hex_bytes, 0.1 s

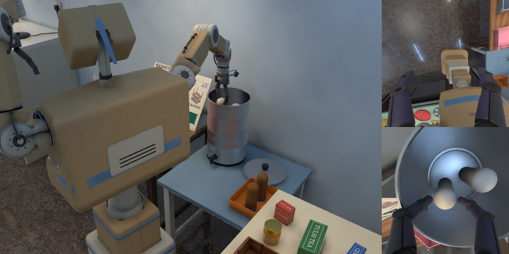R 152 819 1635, 1 100 0, 37 -1 -93, 50, tips 0 -34 146, 0 33 147. L -605 485 1148, 0 100 0, 76 0 65, 126, tips 0 75 146, 0 -74 147. Base. Camera 1145, 0 51 86, 100 0 0

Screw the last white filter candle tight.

8038007F47F780354C99B800800800800800800800800800800800800000800800800800800800800800800
